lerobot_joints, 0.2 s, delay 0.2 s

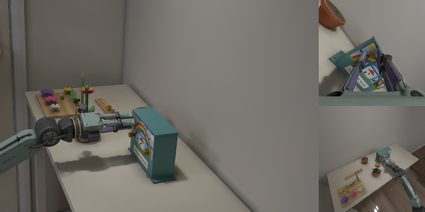R joints 85 55 -69 111 66 -28 115, 849 -203 125, 97 24 0, 12 -49 87, 28. Torso joints 568. Base. Camera 682 -1509 746, 18 90 -39, 98 -17 8
{"j1.pos": 84.8, "j2.pos": 54.7, "j3.pos": -69.1, "j4.pos": 110.6, "j5.pos": 65.9, "j6.pos": -28.3, "j7.pos": 114.9, "grip.pos": 23, "t1.pos": 568.1, "forward.pos": 0.0, "left.pos": 0.0, "turn_left.pos": 0.0}

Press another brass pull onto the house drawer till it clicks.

{"j1.pos": 87.6, "j2.pos": 56.6, "j3.pos": -68.1, "j4.pos": 116.4, "j5.pos": 63.5, "j6.pos": -33.8, "j7.pos": 120.2, "grip.pos": 23, "t1.pos": 568.4, "forward.pos": 0.1, "left.pos": -0.2, "turn_left.pos": 0.0}
